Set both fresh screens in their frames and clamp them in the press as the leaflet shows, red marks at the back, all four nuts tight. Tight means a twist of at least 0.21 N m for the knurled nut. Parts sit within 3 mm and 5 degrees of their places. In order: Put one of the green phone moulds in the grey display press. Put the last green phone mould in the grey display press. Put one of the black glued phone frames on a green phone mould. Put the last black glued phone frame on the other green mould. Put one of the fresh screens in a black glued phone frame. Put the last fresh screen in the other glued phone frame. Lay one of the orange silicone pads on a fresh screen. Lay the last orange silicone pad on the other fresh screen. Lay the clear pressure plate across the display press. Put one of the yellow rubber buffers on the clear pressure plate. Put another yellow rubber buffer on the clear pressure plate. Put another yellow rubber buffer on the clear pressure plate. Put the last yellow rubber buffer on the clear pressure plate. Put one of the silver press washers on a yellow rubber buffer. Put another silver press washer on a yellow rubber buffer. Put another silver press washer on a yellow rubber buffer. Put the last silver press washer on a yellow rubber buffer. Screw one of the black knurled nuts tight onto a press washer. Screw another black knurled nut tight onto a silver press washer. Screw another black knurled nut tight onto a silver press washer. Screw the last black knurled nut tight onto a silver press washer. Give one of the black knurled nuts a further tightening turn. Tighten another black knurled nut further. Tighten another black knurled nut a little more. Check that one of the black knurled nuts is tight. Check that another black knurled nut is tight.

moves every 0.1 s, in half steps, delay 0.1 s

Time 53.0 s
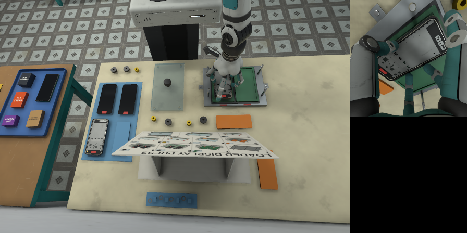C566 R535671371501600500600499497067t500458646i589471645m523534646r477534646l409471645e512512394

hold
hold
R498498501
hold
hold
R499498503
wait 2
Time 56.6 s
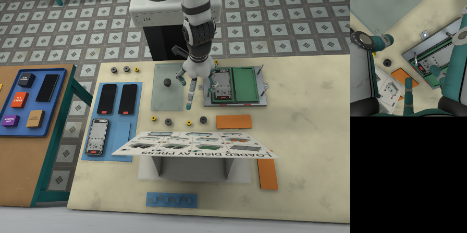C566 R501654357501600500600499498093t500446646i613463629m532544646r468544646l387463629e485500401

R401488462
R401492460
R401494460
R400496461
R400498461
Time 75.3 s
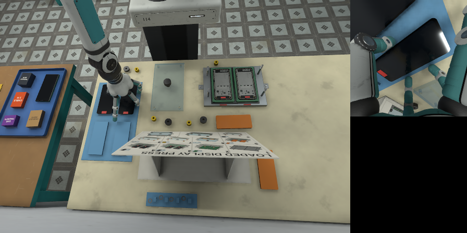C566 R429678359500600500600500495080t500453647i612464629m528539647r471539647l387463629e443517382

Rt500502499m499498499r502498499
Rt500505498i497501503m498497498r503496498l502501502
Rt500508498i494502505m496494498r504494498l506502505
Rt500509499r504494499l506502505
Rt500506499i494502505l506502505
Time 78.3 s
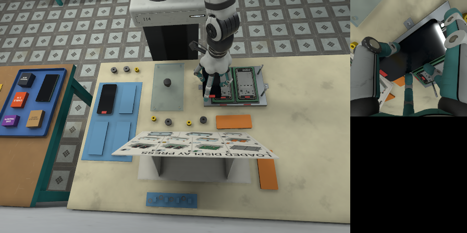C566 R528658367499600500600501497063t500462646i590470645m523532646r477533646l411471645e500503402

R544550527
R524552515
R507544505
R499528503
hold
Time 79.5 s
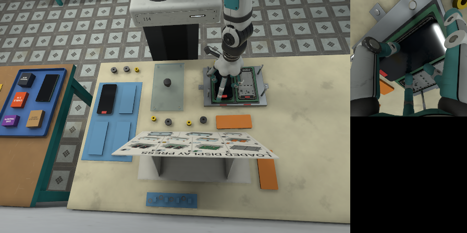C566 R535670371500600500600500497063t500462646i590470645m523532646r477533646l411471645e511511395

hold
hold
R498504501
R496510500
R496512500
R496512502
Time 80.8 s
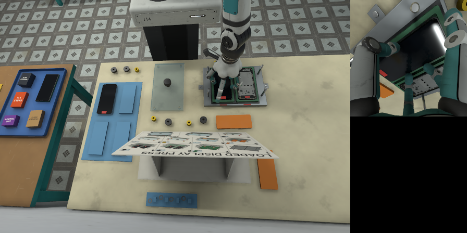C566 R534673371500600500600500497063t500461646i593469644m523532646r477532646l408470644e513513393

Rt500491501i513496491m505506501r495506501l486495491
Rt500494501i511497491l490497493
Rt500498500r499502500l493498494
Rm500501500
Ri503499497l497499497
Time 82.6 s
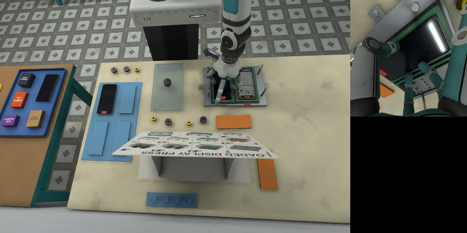C566 R535673371500600500600500497056t500461647i612463630m517524646r478532647l388464629e513513393

Rt500513496i492503507m497496497
Rt500509497i492502506m497495498r505492497l506502505
Rt500505499i493502505m497496499l506502505
Rt500494504i507497493m502503503r498503503l494498495
Rt500496504i510497492m501501503r499501503
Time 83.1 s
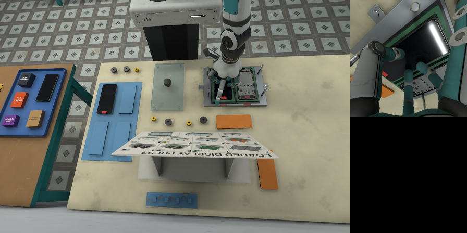C566 R534673371500600500600500497035t500474643i604466637m514519644r485521644l395466636e513513393

Rt500498503
Rt500503501r502498501
Rt500504500r502497500
Rt500504499i499500501m498497499r502497499l501500501
R497494504t500503498l502500502
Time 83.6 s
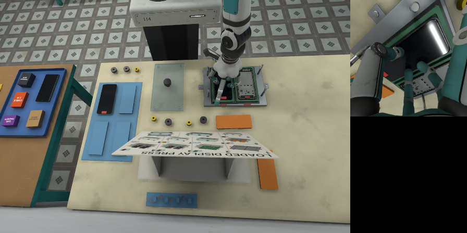C566 R534673371500600500600500497035t500474646i613463629m515520646r485521646l387464629e513513393

R493484508t500493500m503505500r496505500l501500501
R488474511t500479501m512517501r488517501l500500499
R485470515t500474501i501500499m516523501r484522501l499500499
R487474514t500480500m514519500
Rt500490500m508511500
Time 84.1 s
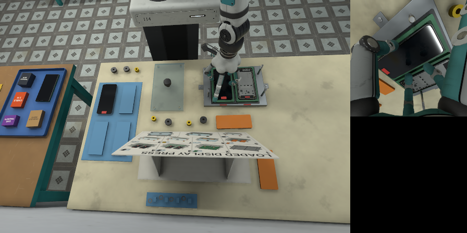C566 R532667373500600500600500497080t500451646i612464630m528538647r472539647l388463629e508508398

R496496502
hold
R498498501
R502494499
R510482490
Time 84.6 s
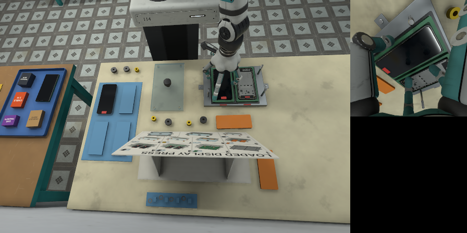C566 R532666373500600500600500497089t500448647i611464631m531542647r469542647l387463629e508508398

R518472479
R521468475
R521468475
R522470477
R519474481
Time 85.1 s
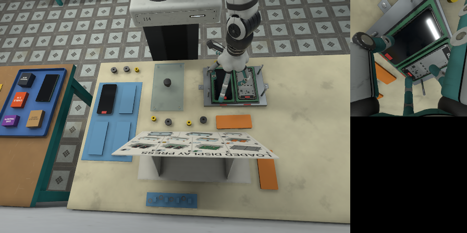C566 R538658367500600500600500497089t500448647i611464631m531543647r469543647l387463629e505505401

R510484490
R501494497
hold
R498498501
R494504506t500503500m499498500r502498500
R482524517t500506500m497495500r504495500
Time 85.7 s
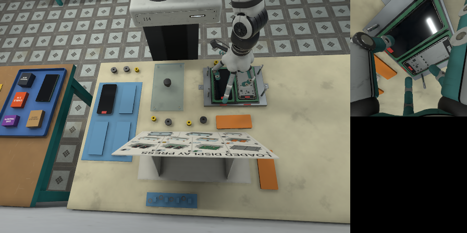C566 R539657366500600500600500497089t500448647i611464631m531542647r469542647l387463629e505505401

R472542524t500509500m495492500r505492500
R472548524t500510500m493491500r506491500
R480542518t500511500m493490500r507491500
R489534508t500511500m493490500r507490500
R495526503t500511500m493490500r507490500
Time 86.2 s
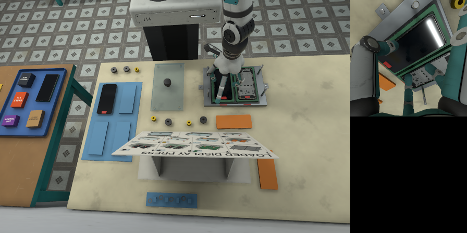C566 R534668370500600500600500497059t500463647i611464631m522530647r478531647l387463629e510510395

R498518501t500511500m493490500r507490500
R499512503t500503499i501500499m498497499r502497499
Rt500501500m499499500r501499500
R498500501t500502500i502499498m498498500r502498500
Rt500503499i502499498m498498499r502498499
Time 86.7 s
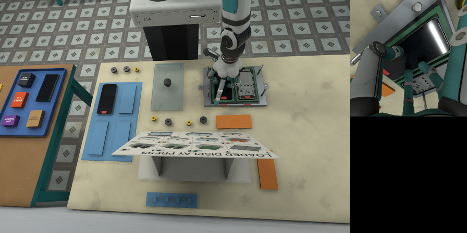C566 R534671370500600500600500497042t500471646i610464632m517523647r483523647l387463629e512512393

Rt500501500m499499500r501499500
R496500502t500502500m499498500r501498500
R496506502t500503499m498498499r502498499l501500501
R499512503t500499500m500499500r500499500l499500500
R499508503t500501500m499499500r501499500
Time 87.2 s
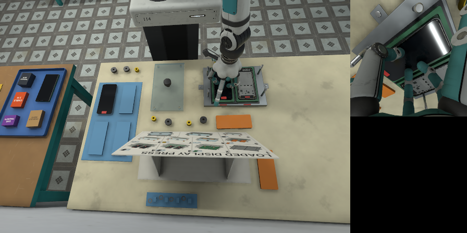C566 R534673370500600500600500497033t500475646i612464630m515520646r486520645l387463629e513513392

R498502505t500504499i499500500m498497499r502497499l501500501
R497502506t500508497i496501503m495494497r504495498l505501504
R495502507t500509496i494502506m495493496r505494497l507502506
R495502507t500496502i498501502m502503502r498503502l503501503
Ri507498493m504505503l496499496
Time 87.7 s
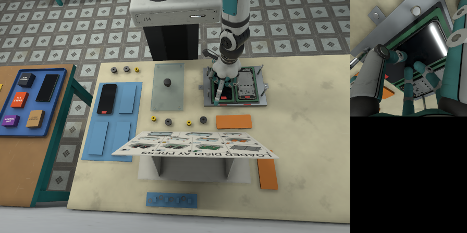C566 R534674371500600500600500497020t500482643i605466636m511515644r489515644l393465634e513513392

R500498504i506498495r496507503
Rt500495503m503505502r496506503
R500496500t500495502i504499496m503504502r497506503
R499494498m503504502
Rt500497501m501501501r498504502
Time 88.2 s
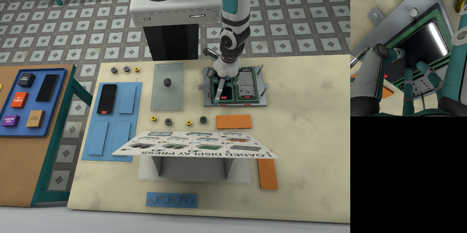C566 R534673371500600500600500497037t500473647i612464630m516521647r485521647l388463629e513513393

Rt500501500m500499500r498503501
hold
R498498501m499499499
R497494495t500503500m498497500r502497500
R497488477t500506499m496495499r504493499
R494482455t500509500m494492500r507490499
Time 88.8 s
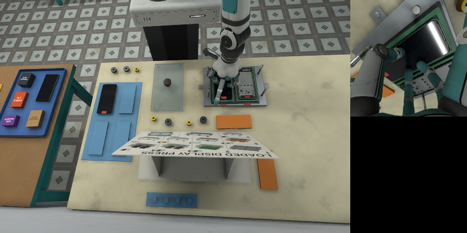C566 R534671369500600500600500497031t500477647i613463629m514519647r486520648l388463629e511512393

R491482437t500511500m493491500r507489499
R491488428t500502499m498498499r502497499
R491500428t500501499m499499499r501499499
R491508437t500503500m498498500r502498500
R494514458t500502500m499499500r501499500
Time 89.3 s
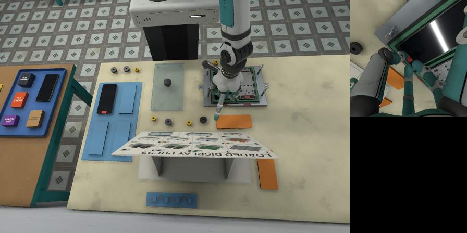C566 R532670351500600501600500497015t500485646i613464629m509513647r491513646l388463629e507515385

R495516478t500505497i497501503m497496497r503496497l502501502
R496512493t500501500i500499500m499498500r501498500l499500500
R497506499i501500500m500499500r500499500
Rt500503499i499500501m498498499r502498499l502500502
Rt500499500i499501501m500501500r500501500l501500501
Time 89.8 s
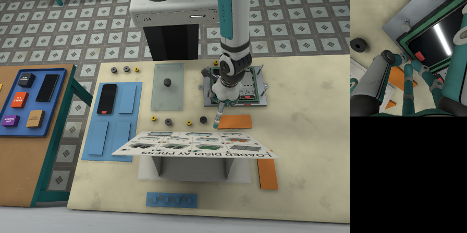C566 R532673347500600500600500497008t500488646i613463629m507510646r492510646l387463629e508518382

Rt500499500i500500499m500501500r500501500
Rt500503499i501500499m498498499r502498499l501500501
R497498504t500508496i499500501m495494496r505494496l504501503
R498498505t500510495i496501504m495493495r506493495l507502506
R498498508t500506496i494502505r505495496l506502505
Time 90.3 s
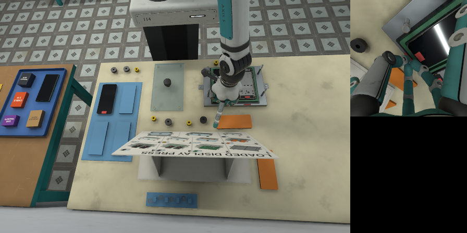C566 R532673348500600500600500497000t500494643i608465634m506506644r494507644l392464633e508517382

R498498508t500503498i494502505m496496497l506502505
R498498508t500503498i495502504l506502505
R497498506l506502504
R495498507i497501502l505502504
R495498507l503501502
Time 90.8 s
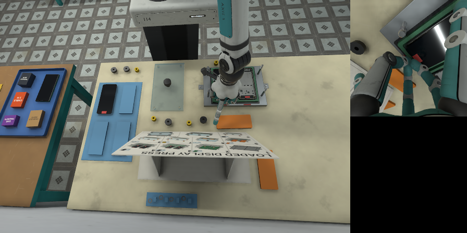C566 R531673349500600500600500497000t500494643i601467640m506506644r494506644l400467640e508517383

R497498506l503501502
R497498506i499500501l500501500
Ri498501501l498500499
R497498504l496499497
hold
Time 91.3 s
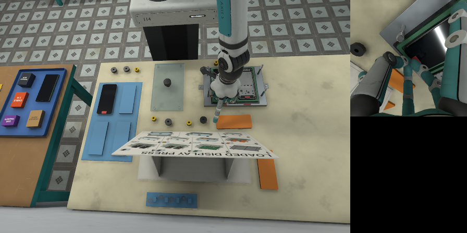C566 R531673350500600500600500497000t500494643i597469642m506506644r494506644l403469642e508517383

Ri497501501
Ri496501502
R497498499i498500501m496497498r504497498
R496496493t500498500i505498497m499501499r501501499l493497495
R497494486t500491503i513496491m502506502r497506502l486495489
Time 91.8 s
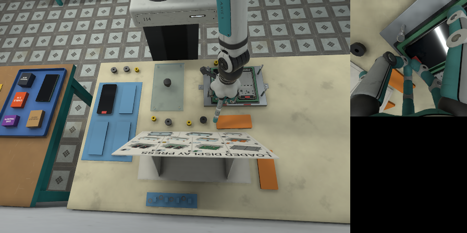C566 R530673349500600500600500497000t500494643i595469642m506506644r494506644l405469643e508517383

R498496483t500487504i517495488m505509503r495509503l483494486
R497498486i512496491l484495487
R498500492i508497493m503505501
hold
Rr500501500l498499498
